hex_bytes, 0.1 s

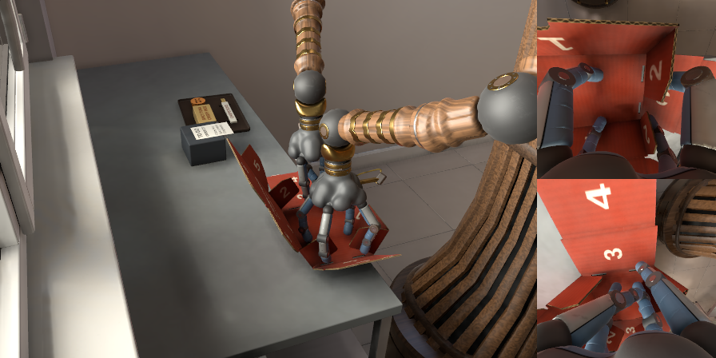R 123 844 1199, 8 98 -16, 81 -15 -56, 0, tips 0 27 161, 32 5 190, -1 31 188, -32 4 190. L 163 854 1008, 5 98 -17, 89 -12 -44, 120, tips 0 66 179, 67 2 179, 0 -73 179, -67 0 179. Base. Camera 1675, 0 56 83, 100 0 0

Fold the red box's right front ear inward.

8317BF7EF7F6807979FFF8007E180E80080080080082E8078008008008047FE7FD80080080062380080080080080080080A8188018077F77F2800800800
